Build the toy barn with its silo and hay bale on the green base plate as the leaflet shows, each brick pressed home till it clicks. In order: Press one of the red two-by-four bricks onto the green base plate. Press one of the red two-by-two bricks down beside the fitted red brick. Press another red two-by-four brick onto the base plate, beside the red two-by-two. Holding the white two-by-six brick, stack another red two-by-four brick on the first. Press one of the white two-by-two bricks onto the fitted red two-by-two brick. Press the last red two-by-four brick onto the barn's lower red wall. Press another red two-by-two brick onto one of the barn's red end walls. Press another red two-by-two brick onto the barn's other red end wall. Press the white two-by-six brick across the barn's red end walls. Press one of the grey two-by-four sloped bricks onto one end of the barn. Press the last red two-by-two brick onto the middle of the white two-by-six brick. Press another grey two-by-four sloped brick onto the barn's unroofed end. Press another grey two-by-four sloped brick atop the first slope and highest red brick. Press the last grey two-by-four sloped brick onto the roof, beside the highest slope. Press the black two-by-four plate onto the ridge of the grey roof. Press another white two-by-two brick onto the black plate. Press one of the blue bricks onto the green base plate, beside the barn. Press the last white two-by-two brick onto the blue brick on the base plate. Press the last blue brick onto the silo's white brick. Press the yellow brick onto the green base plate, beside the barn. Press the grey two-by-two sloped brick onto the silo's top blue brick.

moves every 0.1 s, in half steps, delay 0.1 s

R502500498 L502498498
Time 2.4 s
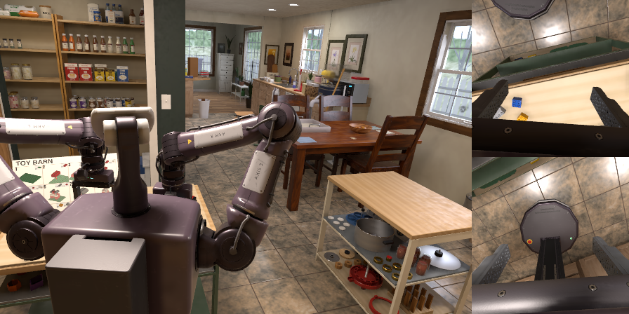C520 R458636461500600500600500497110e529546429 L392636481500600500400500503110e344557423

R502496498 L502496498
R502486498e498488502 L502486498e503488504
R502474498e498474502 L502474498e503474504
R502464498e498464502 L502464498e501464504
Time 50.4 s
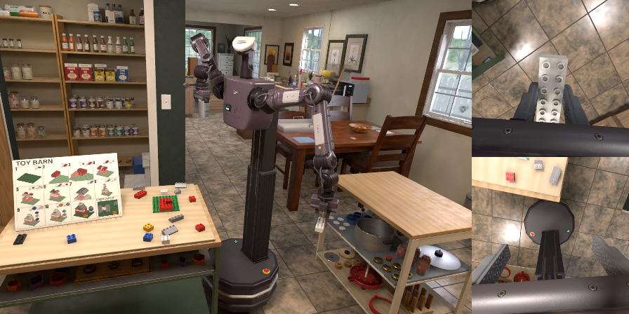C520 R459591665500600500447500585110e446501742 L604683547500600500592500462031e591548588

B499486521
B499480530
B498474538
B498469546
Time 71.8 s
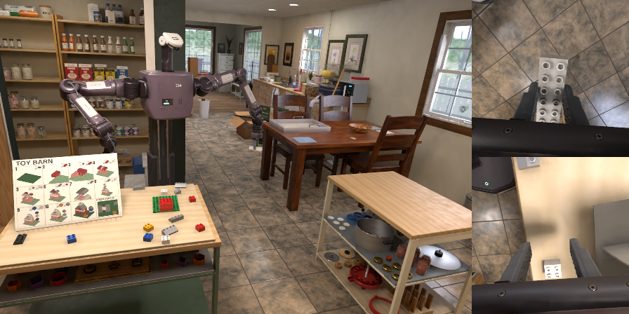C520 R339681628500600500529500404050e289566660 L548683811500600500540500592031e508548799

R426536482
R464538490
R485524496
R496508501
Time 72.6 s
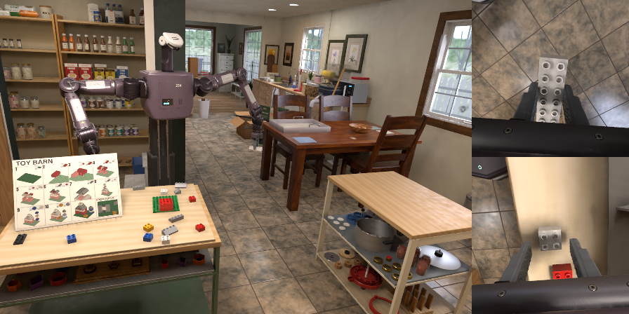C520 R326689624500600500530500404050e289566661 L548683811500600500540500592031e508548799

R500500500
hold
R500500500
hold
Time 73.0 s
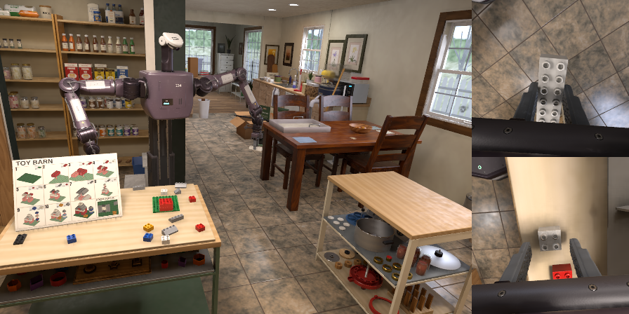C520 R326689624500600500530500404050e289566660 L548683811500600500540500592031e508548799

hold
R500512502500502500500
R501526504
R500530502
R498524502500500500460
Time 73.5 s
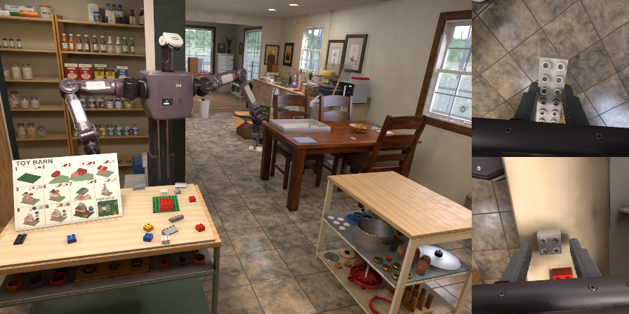C520 R326693624500600500529500404050e291568657 L548683811500600500540500592031e508548799

R498512502500500500460
R498504502500500500460
R496500503
R496500501500500500460
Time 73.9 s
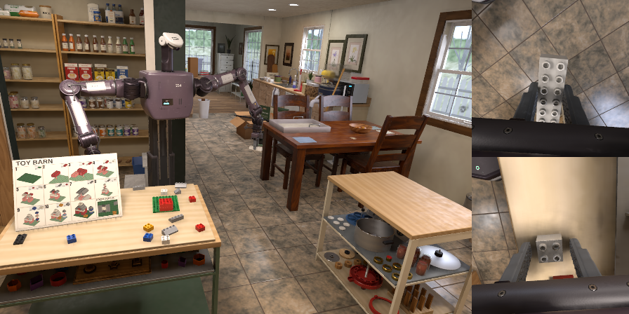C520 R326696624500600500529500404039e291568656 L548683811500600500540500592031e508548799

R498500500500500500468
R498494500
R498474500
R502448502
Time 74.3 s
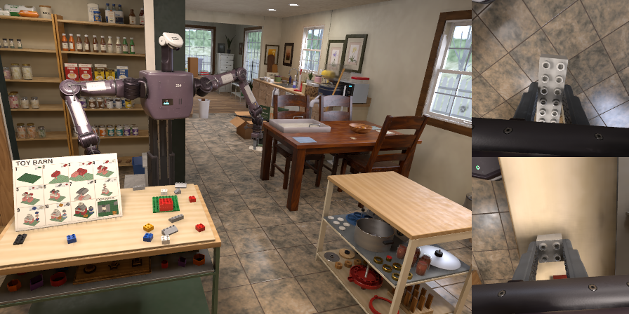C520 R326694624500600500529501404030e290567657 L548683811500600500540500592031e508548799

R515418506500496498500
R532402511500490498500e478488548
R562414518502482500500e493500519
R589436524502476502500e509512478
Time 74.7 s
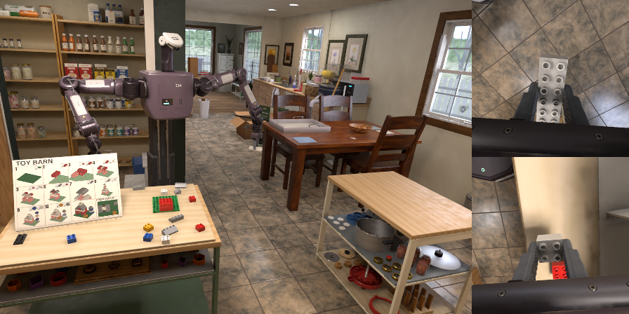C520 R332676625501600500534499406030e286565666 L548683811500600500540500592031e508548799

R608460527500472502500
R614480530500468500500
R615488532502468500500
R616490529500468498500
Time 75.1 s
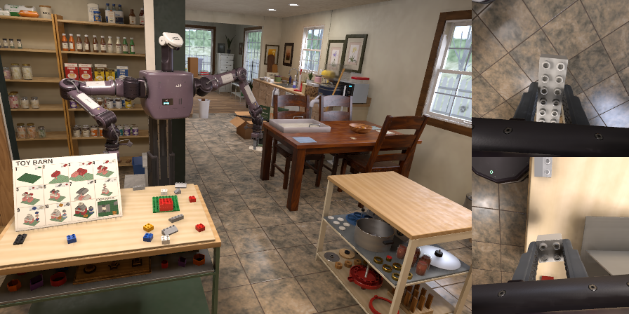C520 R356668632500600500554500416030e295568650 L548683811500600500540500592031e508548799

R615492520500464498500
R614496505500458500500
R612506480500450500500
R606514452500444498500e609506433
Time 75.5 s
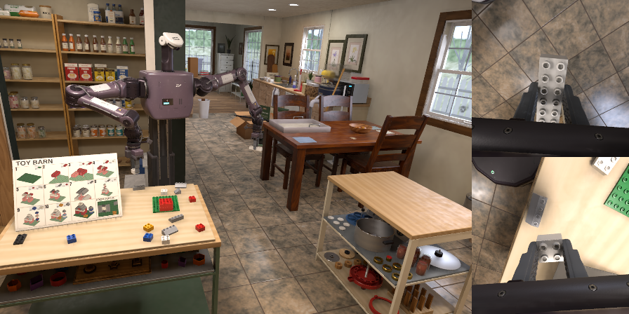C520 R382667634500600500577500436030e317573629 L548683811500600500540500592031e508548799

R590520430502442498500
R577524416500440498500
R571526411500440498500
R568526410500440498500
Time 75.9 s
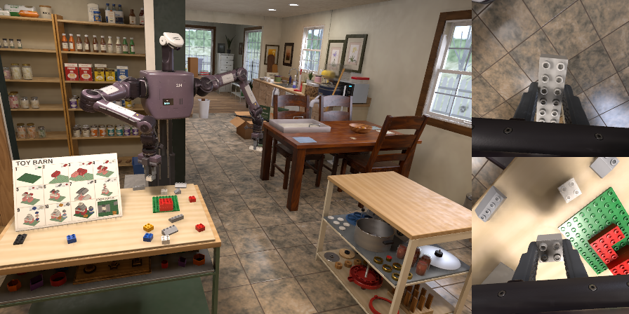C520 R403673618500600501597501477030e338574621 L548683810500600500540500592031e508548799

R566528410498442498500
R561532417498448498500e592506491
R543532440498462498500e574506496
R524530464498478498500
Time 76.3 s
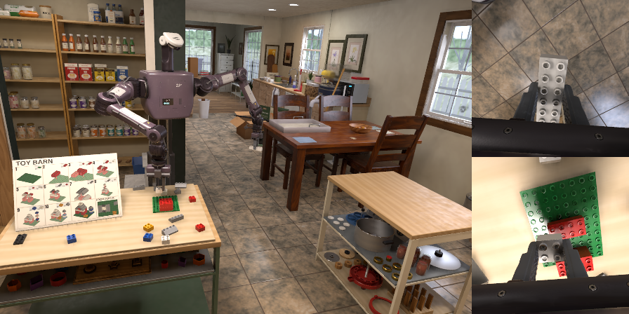C520 R418679599500600501598500518030e356576618 L548683811500600500540500592031e508548799

R506518485498490498500
hold
hold
hold
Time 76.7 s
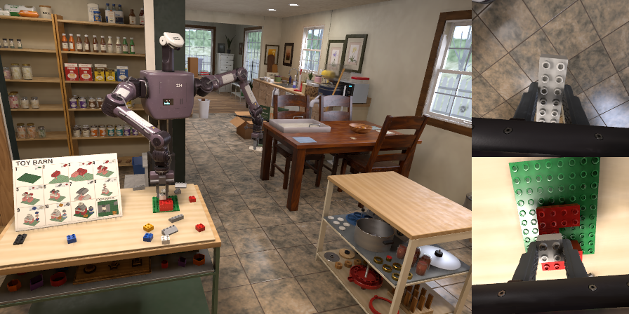C520 R419683596500600500597500525030e359577619 L548683811500600500540500592031e508548799

R500510500
R500520498
R498520498
R496514499
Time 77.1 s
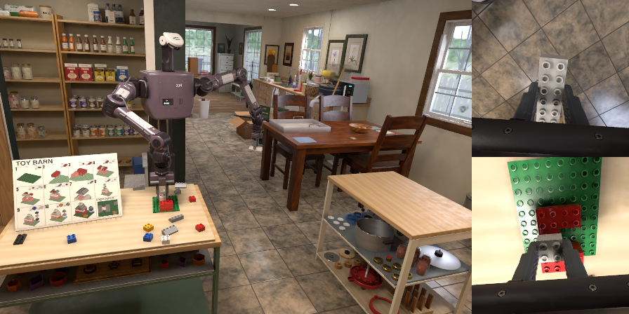C520 R420685596500600500597500525030e360578619 L548683811500600500540500592031e508548799

R496510499500500500500
R496506501
R498504500
R498504500
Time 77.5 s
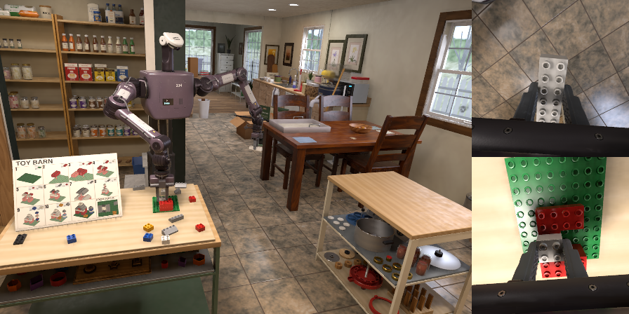C520 R420688595500600500597500525030e361580619 L548683811500600500540500592031e508548799

R498506502
R498506502
R498510502
R496516503
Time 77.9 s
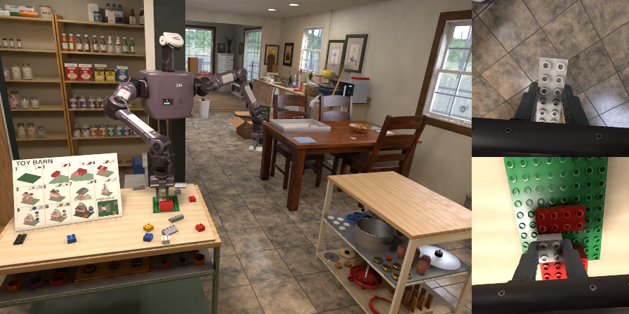C520 R420688595500600500597500525030e361580619 L548683811500600500540500592031e508548799

R496518503
R496516503
hold
hold
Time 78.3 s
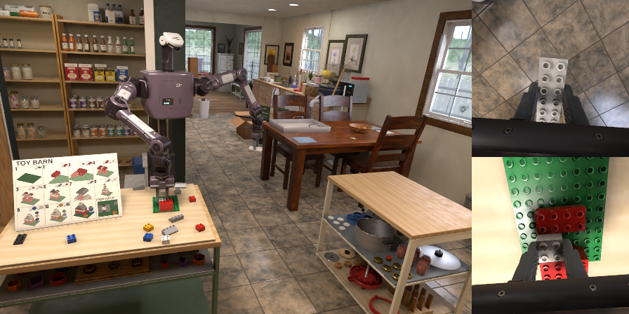C520 R420689595500600500597500525030e362581619 L548683811500600500540500592031e508548799

R496510503
R496504503502500500514
R496502503
hold
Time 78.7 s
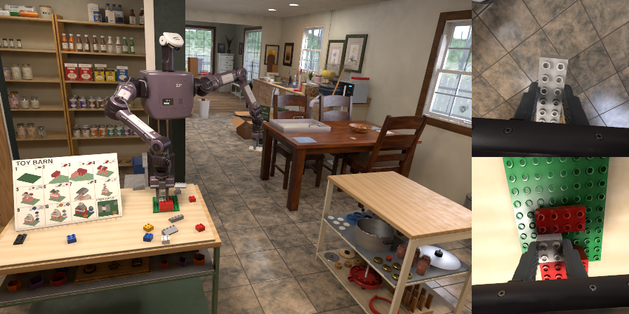C520 R420689595500600500597500525030e362580619 L548683811500600500540500592031e508548799

hold
hold
R498498500
R498494500
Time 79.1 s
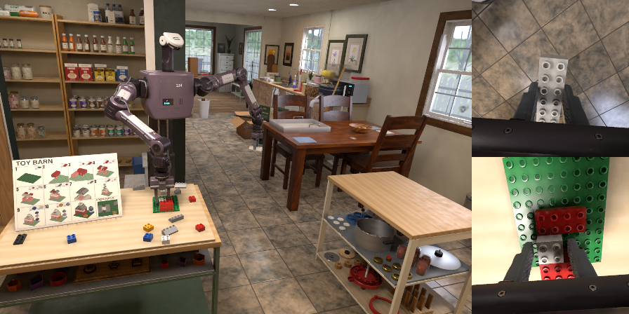C520 R420690595500600501597500525044e361581619 L548683811500600500540500592031e508548799

R496472503500502500500
R495448507500508500537
R485448533500536500500
R475460559500566500500
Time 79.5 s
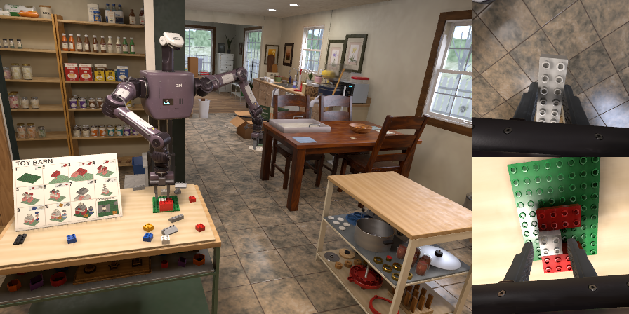C520 R419681598500600500599500512044e356577619 L548683811500600500540500592031e508548799

R467478570500580500500
R467492572500584500500e458508505
R469498572500584500500
R471500572502584500500
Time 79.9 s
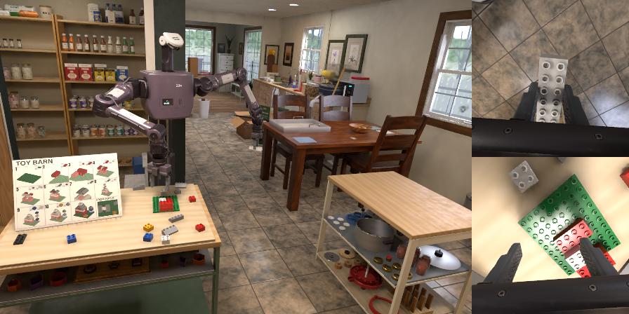C520 R412678614500600500587499451081e345579620 L548683811500600500540500592031e508548799

R467502568502586502500
R458502566500586502500
R444500556500584500500
R432500542502584500500
